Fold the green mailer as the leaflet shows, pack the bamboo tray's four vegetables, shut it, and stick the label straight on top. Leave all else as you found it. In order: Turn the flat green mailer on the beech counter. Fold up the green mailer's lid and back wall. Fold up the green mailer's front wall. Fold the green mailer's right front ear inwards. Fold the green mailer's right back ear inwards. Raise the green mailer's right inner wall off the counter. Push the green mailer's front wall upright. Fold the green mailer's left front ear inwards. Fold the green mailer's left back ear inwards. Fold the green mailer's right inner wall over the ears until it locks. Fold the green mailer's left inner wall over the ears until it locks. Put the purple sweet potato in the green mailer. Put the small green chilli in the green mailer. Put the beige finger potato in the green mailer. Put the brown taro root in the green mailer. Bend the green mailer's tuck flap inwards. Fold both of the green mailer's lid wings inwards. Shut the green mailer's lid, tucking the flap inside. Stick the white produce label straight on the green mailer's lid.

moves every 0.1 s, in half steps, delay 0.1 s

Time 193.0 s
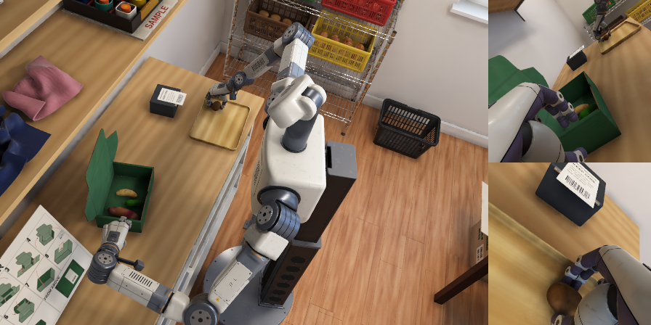C552 R528875613501600500403501525035t515519625i523568626m506568626r490540566l478539560e595758599 L458848424502590544494544410034t515478624i523429625m506428626r490460566l479461559e527821353

Rt501510498i500497499m500495498r500500498l501501498
Rt502516497i500496499m500492498r500500497
Rt501516496i499494498l501501497
Rt501516497i499492498m500491497r500500497
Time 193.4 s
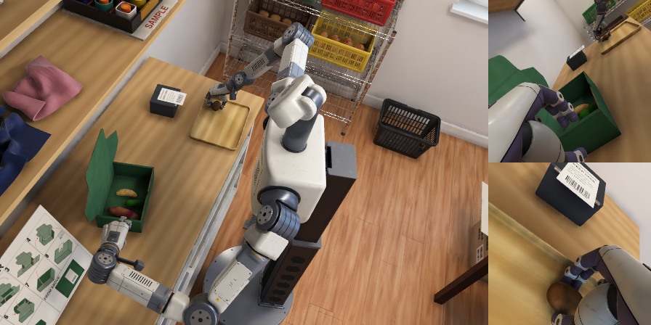C552 R528875613501600500403501525033t516521624i524569626m506568626r490540564l479540557e595758599 L458848424502590544494544410034t515478624i523429625m506428626r490460566l479461559e527821353

Rr500500497l500500498
R500484500500498500500r500500497l500500498
R500458500500494500500r500500497l500500498
R499432502498484499500
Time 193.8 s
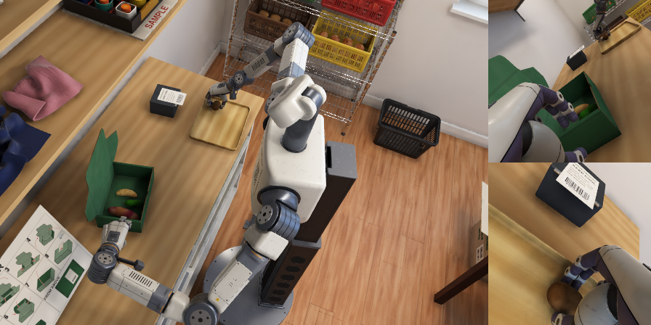C552 R528872613501600500403501523033t516520624i524568625m506568625r490540560l479540555e597756598 L458848424503590543494544410034t515478624i523429625m506428626r490460566l479461559e527821353

R500424500498470499500r500501497l500501498e559482481
R499422498496458499500e563496480
R493424486496448499500e550506484
R482430468496444499500r500501498l500501498
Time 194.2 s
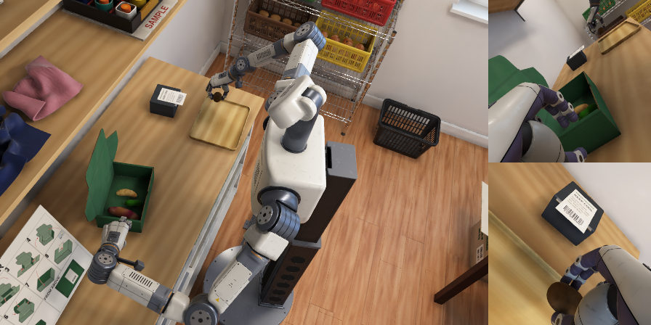C552 R527856612502600499400502498033t516520624i524568625m506568625r490541558l478541553e608754595 L458848424502590544494544410034t515478624i523429625m506428626r490460566l479461559e527821353

R463446436496444499500
R449464405498446499500
R437482381498452499500r500502499
R433494372500456500500
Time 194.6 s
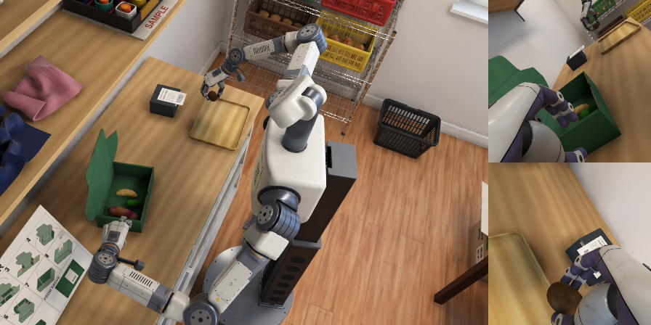C552 R519848596502600499407502462033t516520624i524568625m506568625r490542556l478542551e606755596 L458848424502590544494544410034t515478624i523429625m506428626r490460566l479461559e527821353

R431500370500460500500
R431500370499460502500
R430500369498462501500
R430500369498460501500
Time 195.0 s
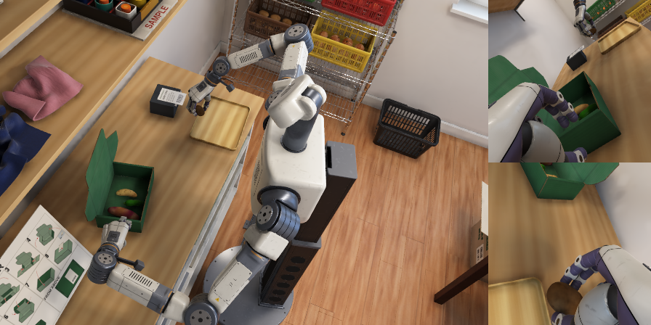C552 R506848570503600499421501439033t516520624i524568625m506568625r490543556l478542551e593762600 L458848424502590543494544410034t515478624i523429625m506428626r490460566l479461559e527821353

R430500369499460502500
R431500372499460502500
R431498370499460502500
R431498372499462502500
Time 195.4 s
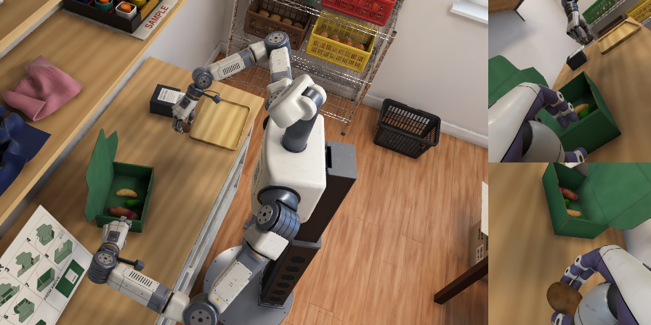C552 R493848545502600499440501420033t516520624i524568625m506568625r490543556l478542551e574777600 L458848424502590543494543410034t515478624i523429625m506428626r490460566l479461559e527821353

R431498370499462502500
R431500372499462502500
R433500370499460502500
R431500370499460502500
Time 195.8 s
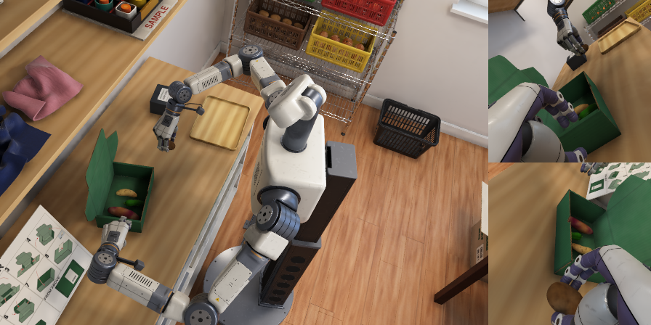C552 R479848519501600500463500407033t516520624i524568625m506568625r490543556l478542551e549791592 L458848424502590543494543410034t515478624i523429625m506428626r490460566l479461559e527821353

R431500370500460500500e369540417
R433504372499462502500
R439524388499466502500
R449550412499474502500
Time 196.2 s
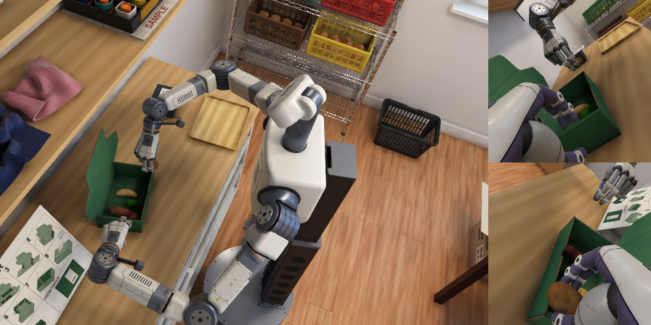C552 R467850495501600500489500401033t516520624i524568625m506568625r490543556l478542551e526799574 L458848424503590543494544410034t515478624i523429625m506428626r490460566l479461559e527821353

R465578451499484502500
R480592482
R492586500
R495570503
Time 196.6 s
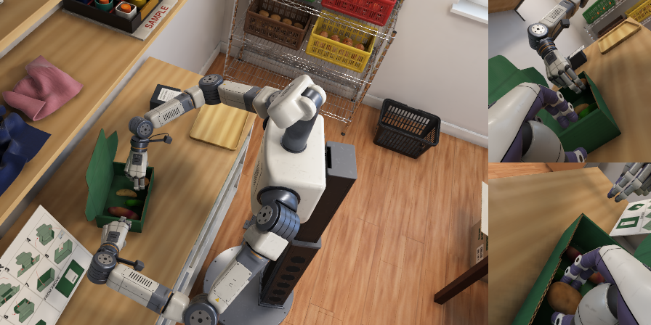C552 R461866488501600500496500400033t516520624i524568625m506568625r490543556l478542551e521807564 L458848424502590543494544410034t515478624i523429625m506428626r490460566l479461559e527821353

R498556501e501518488
R500546500
R500528500
hold
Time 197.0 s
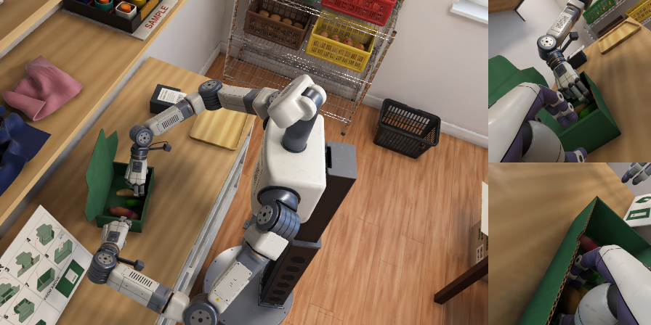C552 R461875488500600500496500400032t516520624i524568625m506568625r490543556l478542551e521810562 L458848424503590544494544410034t515478624i523429625m506428626r490460566l479461559e527821353

hold
hold
Rt501515497m500492498
R500500500501500498500t500507499i500497499m500496499
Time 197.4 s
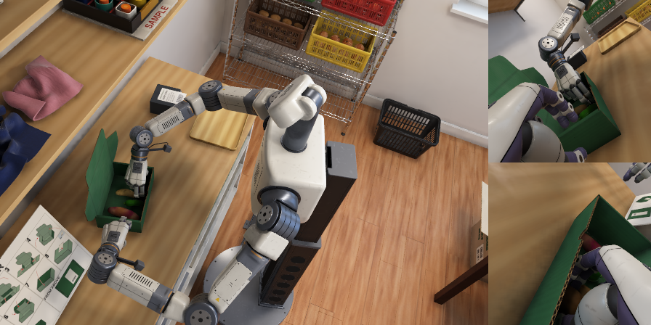C552 R461875488500600500495500400032t516520624i524568625m506568625r490543556l478542551e521810562 L458848424502590544494544410034t515478624i523429625m506428626r490460566l479461559e527821353

Rt500499500i500501500m500501500
Rt500498500i500502500m500502500
R500496500t500496500i500504500m500504500
R502468501t500495500i500508500m500509500r500498502l500499502
